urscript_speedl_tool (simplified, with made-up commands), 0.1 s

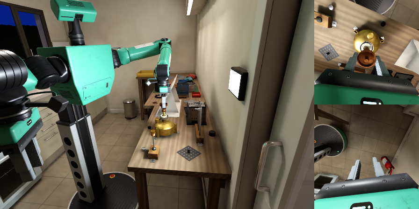R -283 241 276, 0 100 -1, 28 0 -96, 34. L 22 363 940, -1 100 0, -1 0 100, 49. Base. Camera 566, -2 36 93, 100 5 0

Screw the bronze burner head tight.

right: speedl(in_tool([0.000, 0.000, 0.000, 0.00, 0.00, 0.00]), a=5)
right: rq_move(176)
left: speedl(in_tool([0.000, 0.000, 0.000, -0.01, 0.00, 2.04]), a=5)
left: rq_move(164)
set_base([0.000, 0.000, 0.00])
